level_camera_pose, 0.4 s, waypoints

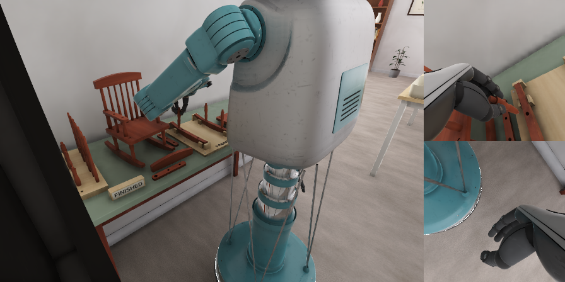R 452 794 892, 50 74 -45, -56 67 49, 30, tips 15 24 124, 21 69 125, 4 69 125. L -151 397 990, -9 99 9, 85 13 -51, 9, tips 15 -35 124, 24 -59 125, 6 -59 125. Base. Camera 1260, 0 49 87, 100 0 0
R613699473550574455444567549030t500500500i500500500m500500500 L462599498491599509585513449009t500500500i500500500m500500500 B500500500

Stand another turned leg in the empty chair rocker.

L465602499490599511584514448000t502487495i499507498m500506498
